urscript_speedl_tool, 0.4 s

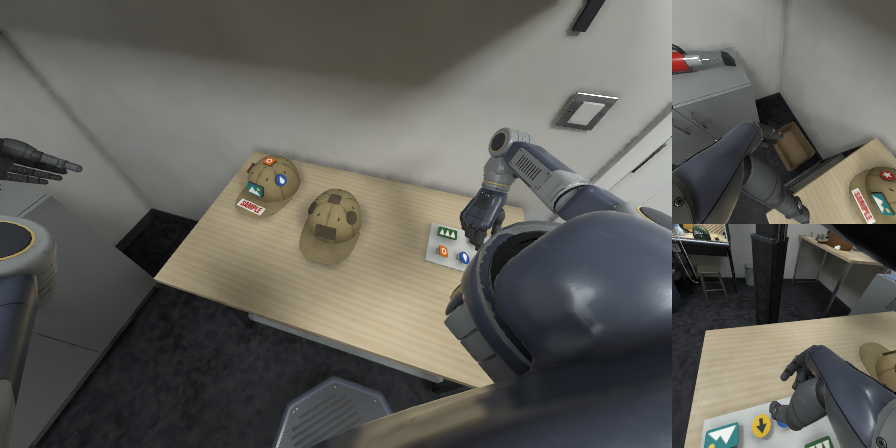R 378 559 359, 33 90 -29, -80 10 -60, 20, tips 15 23 124, 16 72 125, 6 43 75, -10 40 66, -22 39 59. L -578 381 441, 53 77 36, 82 -35 -46, 96, tips 15 12 123, 21 -106 124, 4 -106 125, -13 -107 122, -28 -104 102. Base. Head -28 53. Camera 696, 0 80 60, 100 0 0

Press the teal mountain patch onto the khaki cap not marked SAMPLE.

speedl(in_tool([0.025, -0.093, 0.088, 0.23, 0.12, -0.68]), a=5) # right
rq_move(201) # right
set_thumb([0.000, 0.000, 0.000]) # right
set_index([0.000, 0.000, 0.000]) # right
set_middle([0.000, 0.000, 0.000]) # right
set_ring([0.000, 0.000, 0.000]) # right
set_little([0.000, 0.000, 0.000]) # right
speedl(in_tool([-0.001, -0.001, 0.000, 0.00, 0.00, 0.00]), a=5) # left
rq_move(0) # left
set_thumb([0.000, 0.000, 0.000]) # left
set_index([0.000, 0.000, 0.000]) # left
set_middle([0.000, 0.000, 0.000]) # left
set_ring([0.000, 0.000, 0.000]) # left
set_little([0.000, 0.000, 0.000]) # left
set_base([0.000, 0.000, 0.000])
set_head([0.00, 0.00])
